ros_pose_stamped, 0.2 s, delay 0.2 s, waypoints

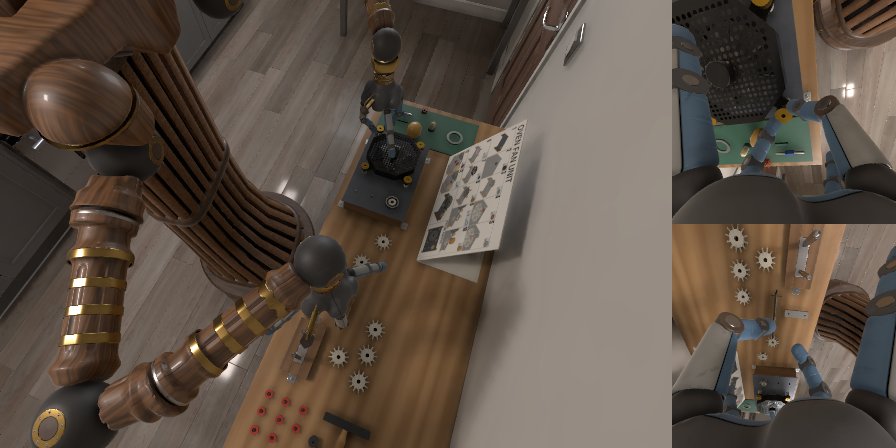R 494 -380 1136, 0 0 -100, -67 75 0, 40, tips 0 -30 179, 144 0 159, 0 30 179, -146 0 157. L 525 245 1002, 7 -14 -99, -91 -41 0, 19, tips 0 19 179, 135 0 167, -1 -20 180, -127 0 171. Base. Camera 564 -538 1938, -10 39 -91, 98 22 -2
right_pose: {position: {x: 0.4940, y: -0.3804, z: 1.1364}, orientation: {x: -0.356, y: 0.934, z: 0.001, w: 0.000}}
right_gripper: {position: 0.0403}
right_thumb: {thumb_x: 0.0000, thumb_y: -0.0299, thumb_z: 0.1788}
right_index: {index_x: 0.1442, index_y: 0.0000, index_z: 0.1593}
right_middle: {middle_x: 0.0003, middle_y: 0.0300, middle_z: 0.1790}
right_ring: {ring_x: -0.1464, ring_y: 0.0000, ring_z: 0.1570}
left_pose: {position: {x: 0.5253, y: 0.2445, z: 1.0016}, orientation: {x: 0.838, y: -0.540, z: 0.066, w: 0.042}}
left_gripper: {position: 0.0195}
left_thumb: {thumb_x: 0.0000, thumb_y: 0.0190, thumb_z: 0.1794}
left_index: {index_x: 0.1353, index_y: 0.0000, index_z: 0.1666}
left_middle: {middle_x: -0.0012, middle_y: -0.0201, middle_z: 0.1799}
left_ring: {ring_x: -0.1270, ring_y: 0.0002, ring_z: 0.1714}
base: {forward: 0.0000, left: 0.0000, turn_left: 0.000}

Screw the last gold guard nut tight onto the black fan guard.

right_pose: {position: {x: 0.4940, y: -0.3803, z: 1.1364}, orientation: {x: -0.356, y: 0.935, z: -0.001, w: 0.001}}
right_gripper: {position: 0.0402}
right_thumb: {thumb_x: 0.0000, thumb_y: -0.0300, thumb_z: 0.1788}
right_index: {index_x: 0.1458, index_y: 0.0000, index_z: 0.1578}
right_middle: {middle_x: 0.0003, middle_y: 0.0291, middle_z: 0.1781}
right_ring: {ring_x: -0.1465, ring_y: 0.0000, ring_z: 0.1569}
left_pose: {position: {x: 0.5256, y: 0.2440, z: 0.9939}, orientation: {x: 0.838, y: -0.540, z: 0.066, w: 0.043}}
left_gripper: {position: 0.0050}
left_thumb: {thumb_x: 0.0000, thumb_y: 0.0130, thumb_z: 0.1766}
left_index: {index_x: 0.1360, index_y: 0.0000, index_z: 0.1661}
left_middle: {middle_x: -0.0012, middle_y: -0.0110, middle_z: 0.1758}
left_ring: {ring_x: -0.1273, ring_y: 0.0001, ring_z: 0.1710}
base: {forward: 0.0001, left: 0.0002, turn_left: 0.000}
